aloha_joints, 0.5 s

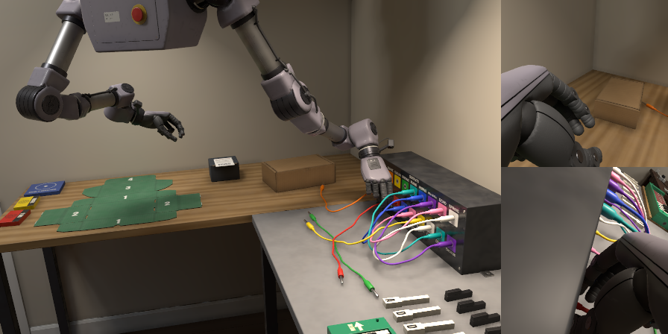R joints 13 22 47 -5 -88 143, 313 -572 71, 5 -7 -100, -87 -50 -1, 22, tips 15 28 124, 22 65 125, 5 65 125, -11 40 66, -27 38 59. L joints -43 5 135 52 -46 -11, 258 131 253, 11 -66 -75, -97 8 -21, 22, tips 15 -28 124, 22 -65 125, 5 -66 125, -11 -40 66, -27 -38 59. Torso joints 685. Base. Camera -1009 -811 596, 85 44 -29, 44 -89 -6
[-0.758, 0.093, 2.349, 0.900, -0.798, -0.197, 0.23, 0.015, -0.028, 0.124, 0.022, -0.065, 0.125, 0.005, -0.066, 0.125, -0.011, -0.040, 0.066, -0.027, -0.038, 0.059, 0.222, 0.381, 0.826, -0.080, -1.532, 2.491, 0.23, 0.015, 0.028, 0.124, 0.022, 0.065, 0.125, 0.005, 0.065, 0.125, -0.011, 0.040, 0.066, -0.027, 0.038, 0.059, 0.685, 0.000, 0.000, 0.000]

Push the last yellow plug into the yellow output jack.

[-0.758, 0.094, 2.349, 0.900, -0.797, -0.196, 0.23, 0.014, -0.029, 0.125, 0.022, -0.065, 0.125, 0.005, -0.067, 0.125, -0.011, -0.040, 0.066, -0.027, -0.038, 0.059, -0.043, 0.393, 1.344, -0.089, -1.749, 2.428, 0.23, 0.015, 0.029, 0.124, 0.022, 0.066, 0.125, 0.005, 0.065, 0.125, -0.012, 0.040, 0.066, -0.027, 0.038, 0.059, 0.685, 0.000, 0.000, 0.000]
